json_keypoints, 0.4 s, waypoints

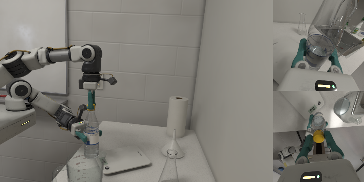R 539 -40 1188, 2 -1 -100, 18 -98 1, 30. L 543 -43 1059, 85 -51 -11, -52 -86 -1, 59. Camera 788 -735 1402, -11 97 -21, 99 12 6
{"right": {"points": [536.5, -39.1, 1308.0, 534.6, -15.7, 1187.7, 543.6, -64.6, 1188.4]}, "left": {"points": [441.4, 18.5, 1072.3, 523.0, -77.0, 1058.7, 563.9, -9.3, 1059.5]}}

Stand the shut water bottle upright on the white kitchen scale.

{"right": {"points": [536.1, -40.2, 1308.0, 552.4, -24.7, 1188.3, 525.5, -56.8, 1187.8]}, "left": {"points": [440.9, 18.9, 1072.4, 523.7, -74.8, 1059.4, 562.5, -10.7, 1059.6]}}
